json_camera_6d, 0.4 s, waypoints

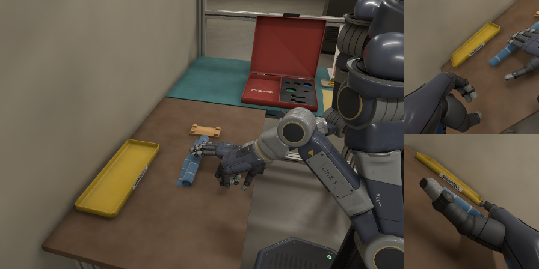R 41 123 997, -46 66 59, -85 -52 -8, 96, tips 121 32 36, 26 139 101, 4 148 107, -17 141 102, -39 124 85. L 88 127 731, 0 82 57, 96 16 -24, 25, tips 15 -27 125, 24 -66 125, 7 -67 125, -10 -40 66, -22 -39 59. Base. Camera 1508, 0 -82 -57
{"right": {"position": [0.041, 0.123, 0.997], "rotation": [-0.257, 0.541, -0.801, -0.852, -0.518, -0.077], "gripper": 0.096, "thumb": [0.121, 0.032, 0.036], "index": [0.026, 0.139, 0.101], "middle": [0.004, 0.148, 0.107], "ring": [-0.017, 0.141, 0.102], "little": [-0.039, 0.124, 0.085]}, "left": {"position": [0.088, 0.127, 0.731], "rotation": [0.288, -0.545, 0.787, 0.958, 0.165, -0.236], "gripper": 0.025, "thumb": [0.015, -0.027, 0.125], "index": [0.024, -0.066, 0.125], "middle": [0.007, -0.067, 0.125], "ring": [-0.010, -0.040, 0.066], "little": [-0.022, -0.039, 0.059]}, "base": [0.000, 0.000, 0.000]}

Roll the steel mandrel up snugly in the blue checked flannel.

{"right": {"position": [0.034, 0.141, 1.014], "rotation": [-0.234, 0.545, -0.805, -0.857, -0.507, -0.094], "gripper": 0.095, "thumb": [0.121, 0.032, 0.036], "index": [0.026, 0.138, 0.102], "middle": [0.005, 0.148, 0.107], "ring": [-0.017, 0.140, 0.102], "little": [-0.040, 0.125, 0.084]}, "left": {"position": [0.088, 0.127, 0.731], "rotation": [0.288, -0.544, 0.788, 0.958, 0.165, -0.236], "gripper": 0.050, "thumb": [0.015, -0.015, 0.125], "index": [0.024, -0.079, 0.125], "middle": [0.007, -0.080, 0.125], "ring": [-0.010, -0.041, 0.066], "little": [-0.021, -0.039, 0.059]}, "base": [0.000, 0.000, 0.000]}
